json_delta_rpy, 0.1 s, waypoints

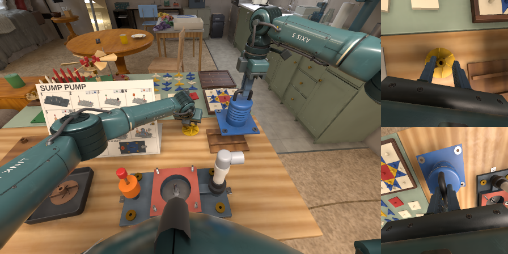R 576 -235 251, 0 1 -100, -100 0 0, 12. L 644 -51 59, 48 -17 -86, -31 -95 1, 36. Base. Camera 112 -7 545, 71 -6 -70, -8 -100 0

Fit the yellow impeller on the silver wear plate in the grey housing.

{"right": {"position": {"x": -1.1, "y": 0.1, "z": 5.4}, "rotation": {"roll": -0.3, "pitch": 0.0, "yaw": -0.5}, "grip": 0.00}, "left": {"position": {"x": 2.1, "y": 4.3, "z": -11.4}, "rotation": {"roll": -0.1, "pitch": 0.4, "yaw": 0.3}}, "base": {"forward": 0.5, "left": -0.2, "turn_left": 0.0}}
